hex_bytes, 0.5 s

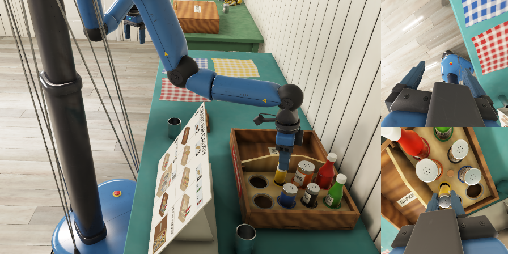R 317 655 779, 13 99 -5, -37 0 -93, 31. L -262 591 1642, 0 100 0, 79 0 -61, 94. Base. Camera 799, 2 57 82, 100 -4 0

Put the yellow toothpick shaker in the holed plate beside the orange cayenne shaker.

80F7F385C7FD7FE823FF4800800800800800800000800800800
